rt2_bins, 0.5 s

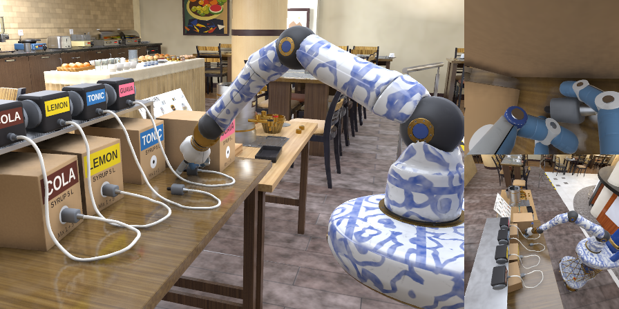R 738 -299 833, 59 -49 -64, -59 27 -76, 49, tips 0 29 102, 29 17 147, -30 17 146. Base. Camera 102 902 1252, 36 -89 -28, -93 -37 0

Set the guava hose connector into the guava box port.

0 120 155 127 142 132 196 169 128 128 128 128 128 128 128 128 128 128 128 128
